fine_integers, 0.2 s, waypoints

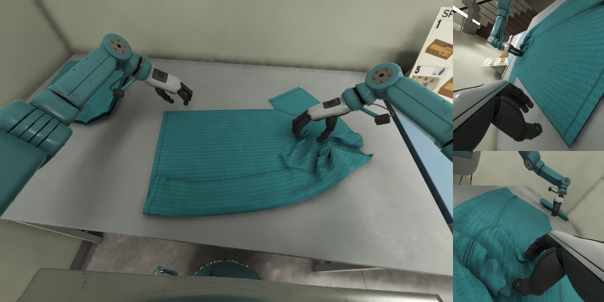R 546 -237 26, -15 8 -99, 17 98 5, 52, tips 15 13 124, 21 80 125, 4 81 125. L 659 199 52, 30 -7 -95, 6 100 -6, 35, tips 15 -22 124, 21 -72 125, 4 -72 125. Base. Head 3 56. Camera 162 4 494, 56 3 -83, 5 -100 0
54625,-23655,2645,-2492,-29685,-945,5200,1543,1329,12398,2127,7984,12491,400,8073,12489,65889,19865,5188,763,28283,-962,3505,1494,-2175,12423,2099,-7199,12538,447,-7160,12521,0,0,0,547,9778

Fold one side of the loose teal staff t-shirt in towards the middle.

54622,-23667,2647,-2494,-29685,-946,4602,1543,1779,12398,2127,7634,12491,400,7723,12489,65888,19866,5187,763,28283,-961,3521,1508,-2197,12425,2096,-7157,12535,451,-7117,12517,20,-13,5,574,9768
